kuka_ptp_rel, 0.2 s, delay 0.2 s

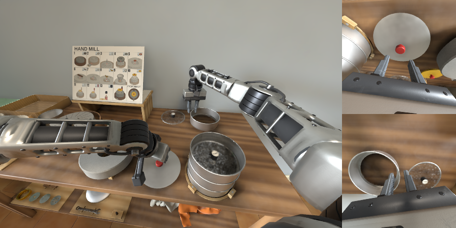R joints 83 39 -74 49 79 -95 25, 577 -368 104, -1 1 -100, 28 96 1, 26. L joints 94 8 -103 106 -113 62 -119, 391 -103 78, 31 -31 -90, 72 70 0, 52. Torso joints 361. Base. Camera 121 -36 452, 76 -34 -56, -40 -91 0

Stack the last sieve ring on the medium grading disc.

R: PTP_REL {A1 0.01, A2 -0.20, A3 -0.02, A4 -0.44, A5 -0.04, A6 0.07, A7 -0.24}
L: PTP_REL {A1 -0.02, A2 0.03, A3 0.00, A4 -0.03, A5 0.01, A6 -0.03, A7 -0.05}
